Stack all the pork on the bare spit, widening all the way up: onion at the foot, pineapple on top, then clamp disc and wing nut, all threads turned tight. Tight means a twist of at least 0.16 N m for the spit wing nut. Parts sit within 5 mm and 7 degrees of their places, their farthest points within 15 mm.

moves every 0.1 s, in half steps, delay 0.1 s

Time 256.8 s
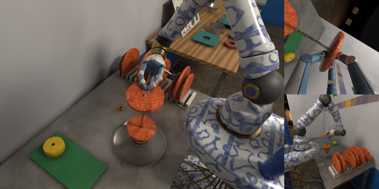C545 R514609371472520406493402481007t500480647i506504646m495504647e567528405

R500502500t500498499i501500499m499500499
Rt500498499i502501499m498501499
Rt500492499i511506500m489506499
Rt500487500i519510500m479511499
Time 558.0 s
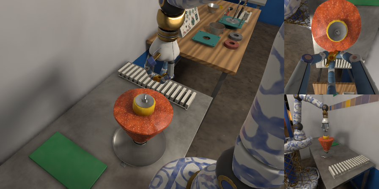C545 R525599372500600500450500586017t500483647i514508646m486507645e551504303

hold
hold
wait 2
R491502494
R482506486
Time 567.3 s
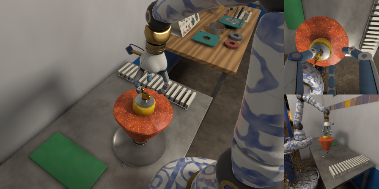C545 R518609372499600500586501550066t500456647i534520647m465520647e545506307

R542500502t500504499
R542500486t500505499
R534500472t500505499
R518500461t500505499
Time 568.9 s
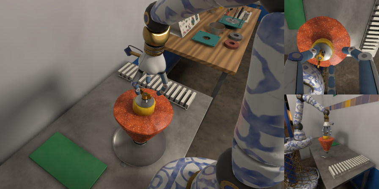C545 R517609371499600500586501550066t500457647i534520647m465520647e545506306

R540500512t500503499
R542500496t500504499
R540500483
R529500469t500505499
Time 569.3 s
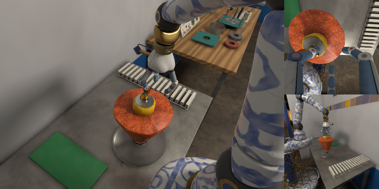C545 R525609373499600500587501550065t500457647i534520647m465520647e547505307

R516500460
R500500459
R487498463
R479500473
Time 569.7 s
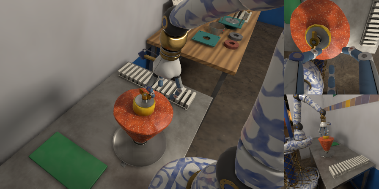C545 R527609365499600501587501550062t500463646i534520647m465520647e551504301

R477500483t500498501
R479500492t500497501
R482500497t500496501
R484500501t500496501
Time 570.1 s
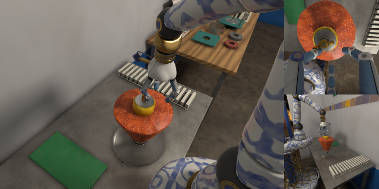C545 R523609362499600500587501550062t500463646i534520647m465520647e552503299

R484500501t500496501
R487500502t500496501
R493500503t500496500
R493500507
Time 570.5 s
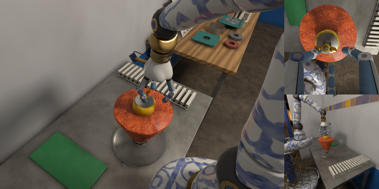C545 R521609362499600500586501550062t500462647i534520647m465520647e551504300

R490500510t500495500
R486500511
R485500513500502500500
hold
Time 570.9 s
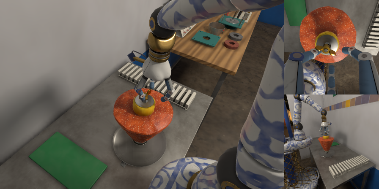C545 R519609363499600500586501551063t500461646i534520647m465520647e549504301

hold
Rt500494501
hold
R492500509t500493501
R487500512
R485498515
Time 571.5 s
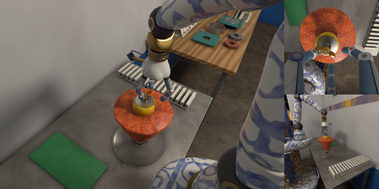C545 R519609363499600500586501551063t500461646i534520647m465520647e549504302

hold
R487500512t500492501
hold
hold
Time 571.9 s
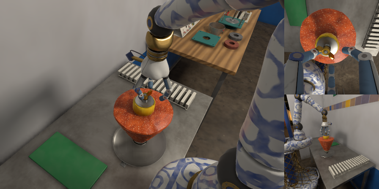C545 R518609364500600499586501552062t500462646i534520647m465520647e548504303

R500498502t500491501
R512498492
R518500489
R522500490t500499500
R515494495t500505500
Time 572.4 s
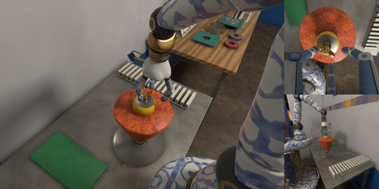C545 R520609363499600500586501551068t500454647i534520647m465520647e550504300

R504488499t500506500
R500476498
R499464496
R501450494
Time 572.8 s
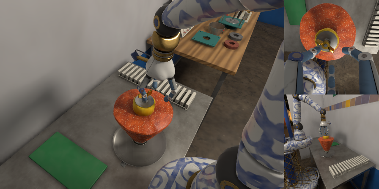C545 R522607362499600500587501550064t500459647i534520647m465520647e552503298

R504440491
R512434482
R518434471
R523436464
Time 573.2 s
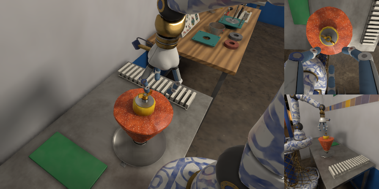C545 R523595359499600500587501550064t500459647i534520647m465520647e557502292

R526442460
R521458467
R512472478
R506488491e500502488
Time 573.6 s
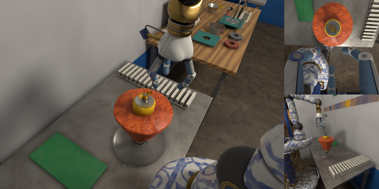C545 R528583352499600501587501550064t500459647i534520647m465520647e566502282

R502496498
hold
hold
hold
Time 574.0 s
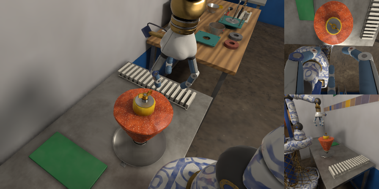C545 R528581351499600500587501550064t500459647i534520647m465520647e566503280

hold
hold
hold
hold
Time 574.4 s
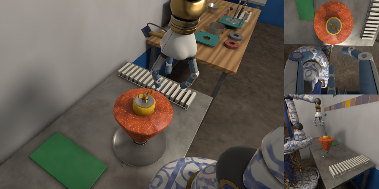C545 R528582351499600500587501550064t500459647i534520647m465520647e566503281

hold
hold
hold
hold
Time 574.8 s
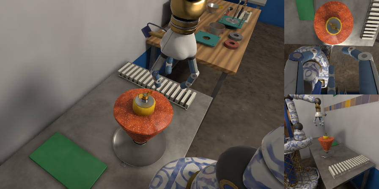C545 R528582351499600500587501550064t500459647i534520647m465520647e566503281

done
